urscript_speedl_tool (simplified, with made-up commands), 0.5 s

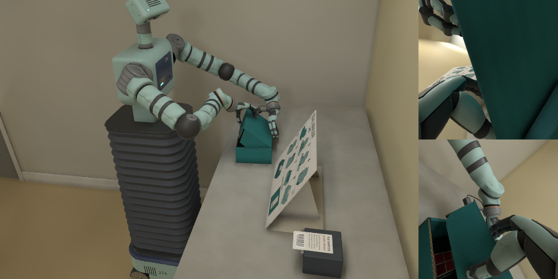R 125 778 1535, 29 95 8, 86 -29 43, 62, tips 15 1 105, 17 76 105, 3 75 105. L 253 858 1523, 24 89 -39, 28 32 91, 70, tips 12 2 104, 18 -80 105, 4 -81 105. Base. Camera 922, -3 49 87, 100 7 0

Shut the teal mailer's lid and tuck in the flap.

right: speedl(in_tool([0.024, -0.033, 0.056, -0.41, -0.16, -0.33]), a=5)
right: rq_move(65)
right: set_thumb([0.000, 0.000, 0.000])
right: set_index([0.000, 0.000, 0.000])
right: set_middle([0.000, 0.000, 0.000])
left: speedl(in_tool([0.000, 0.000, 0.000, 0.00, 0.00, 0.00]), a=5)
left: rq_move(34)
left: set_thumb([0.000, 0.000, 0.000])
left: set_index([0.000, 0.000, 0.000])
left: set_middle([0.000, 0.000, 0.000])
set_base([0.000, 0.000, 0.000])
